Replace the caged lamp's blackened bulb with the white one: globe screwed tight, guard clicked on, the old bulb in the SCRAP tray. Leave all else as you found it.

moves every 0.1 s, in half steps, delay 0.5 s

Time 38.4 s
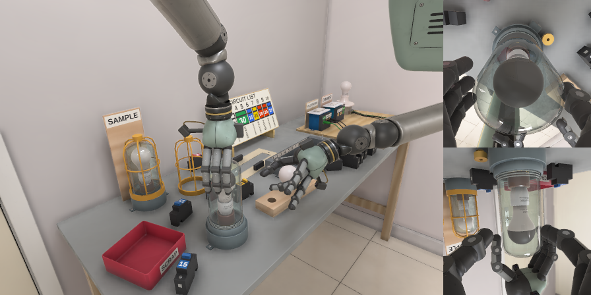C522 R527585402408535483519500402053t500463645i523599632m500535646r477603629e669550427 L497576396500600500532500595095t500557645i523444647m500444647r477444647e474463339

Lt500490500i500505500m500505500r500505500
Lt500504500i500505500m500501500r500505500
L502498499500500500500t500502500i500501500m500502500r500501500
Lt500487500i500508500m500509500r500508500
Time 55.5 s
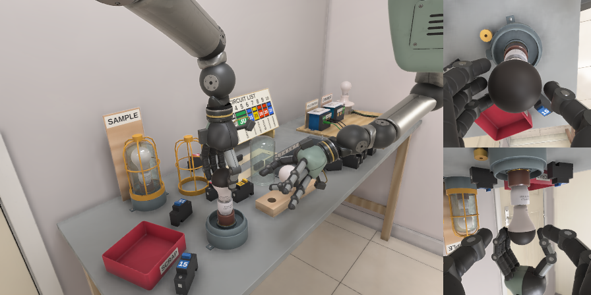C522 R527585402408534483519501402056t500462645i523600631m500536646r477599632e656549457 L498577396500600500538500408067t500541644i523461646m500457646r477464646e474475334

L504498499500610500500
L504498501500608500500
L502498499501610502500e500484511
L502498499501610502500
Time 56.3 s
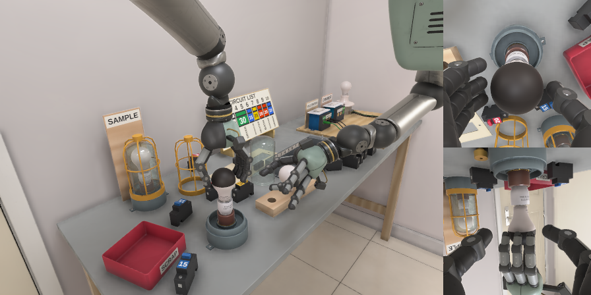C522 R527585402408534483519501402056t500462645i523600631m500536646r477599632e656549457 L498577396501600500404501470067t500543645i523458646m500458647r477458647e474471336

L502498499500608500500
L503500497500608500500
L502496499500610500500
L504498499498610501500
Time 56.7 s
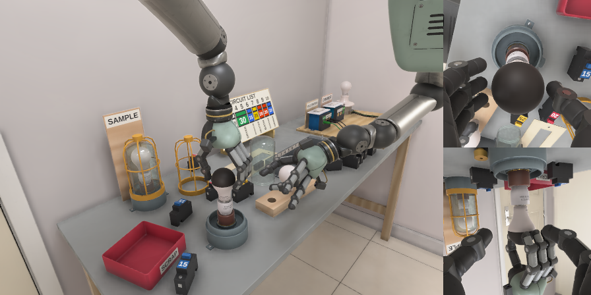C522 R527585402408534483519501402056t500462645i523600631m500536646r477599632e656549457 L497577396500600500414500551067t500543645i523458646m500458647r477458647e474468337

L503498501500608500500e500510500
L503498501500610500500
L502500499500610500500
L502498499500610500500e500504500
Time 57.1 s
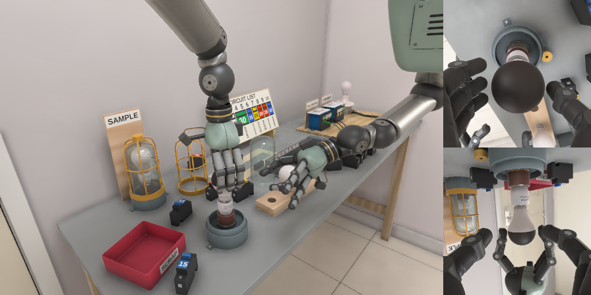C522 R527585402408534483519500402056t500462645i523600631m500536646r477599632e656549457 L497577396500600500478500598067t500543645i523458646m500458647r477458647e474465339

L502498499500610500500
L501500497500606500500t500498500i500502500m500502500r500502500
L504498499501586502500t500495500i500505500m500505500r500505500
L504498501501562502500t500492500i500509500m500508500r500508500
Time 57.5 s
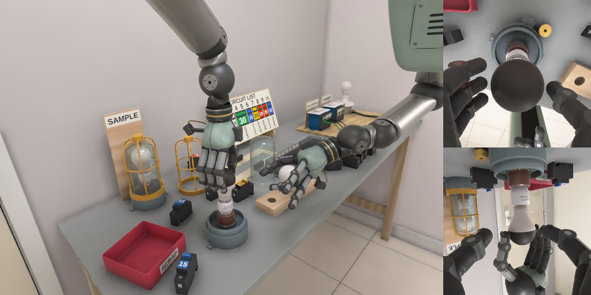C522 R527585402408534483519500402056t500462645i523600631m500536646r477599632e656549457 L497577396500600500557500582067t500543645i523458646m500458647r477458647e474465339

L503498501500534500500t500489500i500511500m500511500r500511500
Lt500496499i500501500m500502500r500501500
Lt500487497i500504499m500507499r500504499
Lt500475492i500509498m500514497r500509497
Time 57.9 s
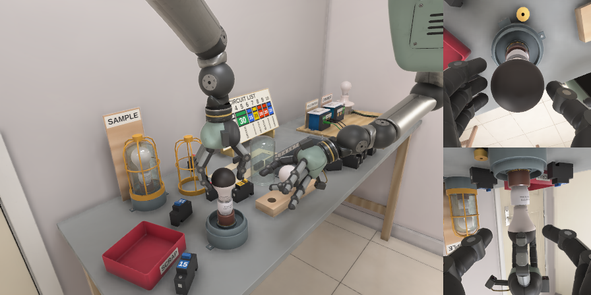C522 R527585402408534483519501402056t500462645i523600631m500536646r477599632e656549457 L497577396500600500599500514067t500543645i523459646m500458647r477459647e474464339

Lt500468489i500514497m500519496r500514497
Lm500520496
L500498500500488500500t500467488i500517496m500525494r500514497
L500498500500466500500t500468489i500516497m500525495
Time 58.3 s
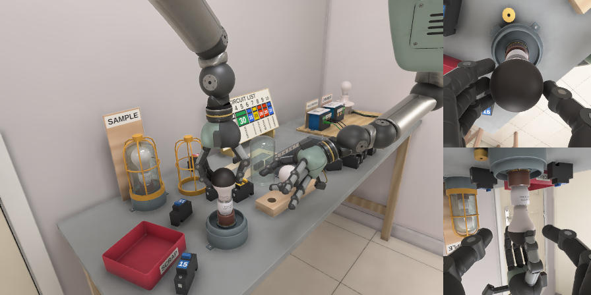C522 R527585402408534483519501402056t500462645i523600631m500536646r477599632e656549457 L497577396500600500599500484056t500537645i523468646m500463647r477467647e474464340

L500496500500438500500r500512498
L500496500500410500500t500469490i500514497m500524495r500511498
L500498500500394500500m500523495
L499498498500390500500t500470490e500512494
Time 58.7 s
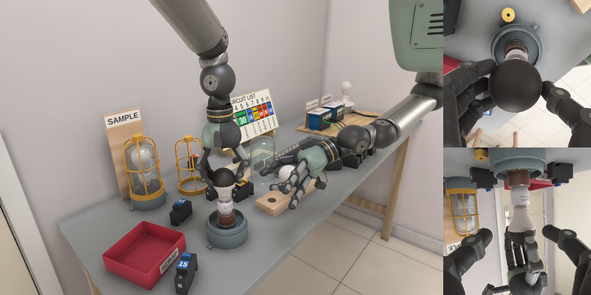C522 R527585402408534483519501402056t500462645i523600631m500536646r477599632e656549457 L498577396500600500599500484054t500534644i523469646m500462647r477471645e474464340

L499496498502388499500t500470491i500513497m500522496r500510498
L499498496502388499500t500471491
L499498496500388500500
L501498496500390500500e499508496
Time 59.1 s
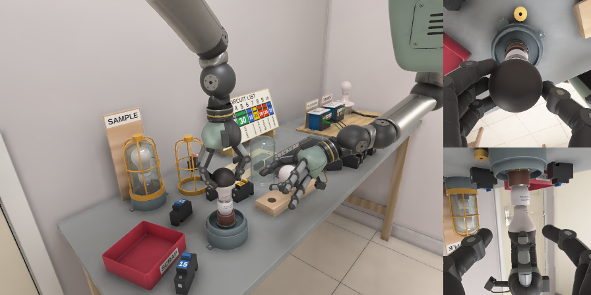C522 R527585402408534483519500402056t500462645i523600631m500536646r477599632e656549457 L498577396500600500596500528053t500534644i523470646m500463647r477472646e474466339

L501498496500390500500
L501498496500390500500
L500498494500390500500
L502498493501388502500
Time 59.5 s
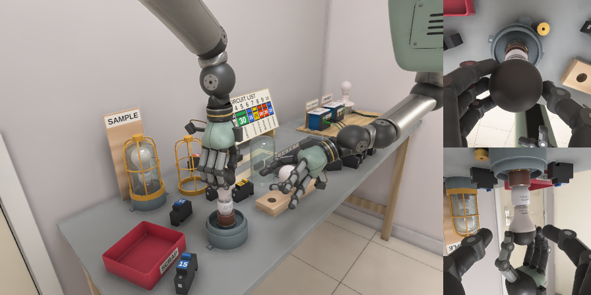C522 R527585402408534483519500402056t500462645i523600631m500536646r477599632e656549457 L498577397500600500545500590054t500535644i523470646m500463647r477472646e474469337

L502498493501388502500e501508496
L504498492500390500500
L504498492500390500500
L504498492500390500500t500471491i500511497m500520496r500508498
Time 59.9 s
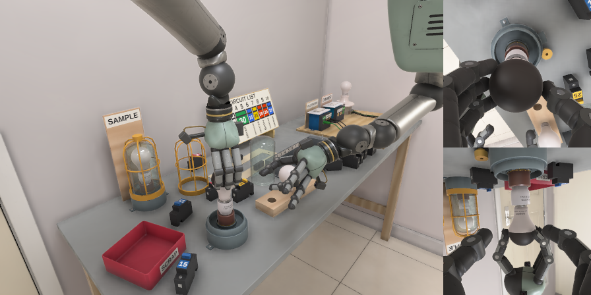C522 R527585402408534483519500402056t500462645i523600631m500536646r477599632e657550457 L497577397500600500465500594054t500535644i523470646m500463647r477472646e474472336

L504498494500388500500e501510497
L506498494501390502500e500500500
L506498494501390502500m500521496r500509498e499490504
L507498495500388500500e500496506
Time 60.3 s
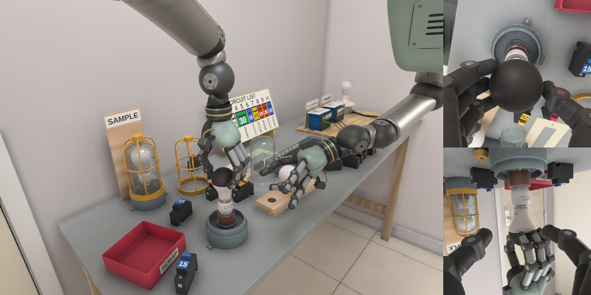C522 R527585402408534483519500402056t500462645i523600631m500536646r477599632e657549457 L497577397500600500407500537054t500535645i523471646m500464647r477473646e474474335

L507498495499388498500e501506504
L505498496500388500500e501512497
L506498498500390500500e499496504
L506498498500390500500e500490511
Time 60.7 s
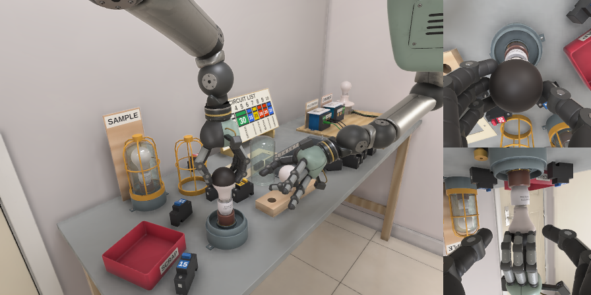C522 R527585402408534483519500402056t500462645i523600631m500536646r477599632e657549457 L497576397500600500410500457054t500535645i523470646m500463647r477472646e474476333

L506498498500390500500t500485497i500506499m500511499r500505499
L504498499500390500500t500501500i500501500m500501500r500501500
L504498499500402500500i500499500m500499500r500499500e500506500
L504498499500426500500
